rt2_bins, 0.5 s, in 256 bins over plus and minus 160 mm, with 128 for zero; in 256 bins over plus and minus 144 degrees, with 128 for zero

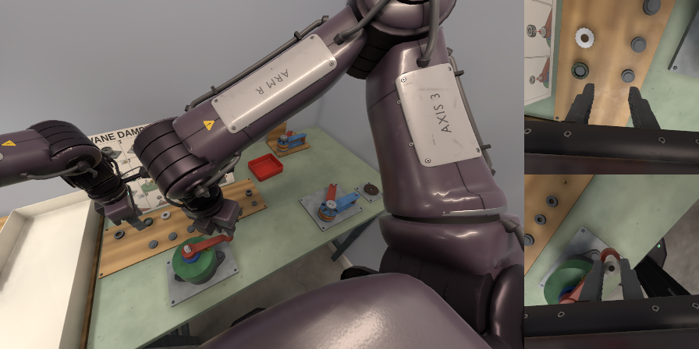R 349 -40 159, 0 -13 -99, -70 -71 9, 20. L 518 179 105, 0 0 -100, -99 -17 0, 43. Base. Camera 128 -34 571, 62 -30 -73, -44 -90 0

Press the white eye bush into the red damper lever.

0 128 128 126 128 128 128 254 128 128 128 128 128 128 156 128 128 128
